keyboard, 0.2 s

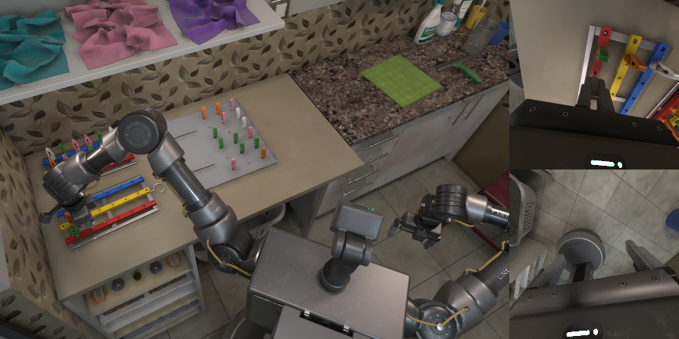R 571 1095 519, 0 100 0, 94 0 -34, 110. L -457 1049 528, 1 100 0, -52 1 85, 11. Base. Camera 1977, 4 81 58, 100 -6 0

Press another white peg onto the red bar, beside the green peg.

L> a3 f4 s2 x11
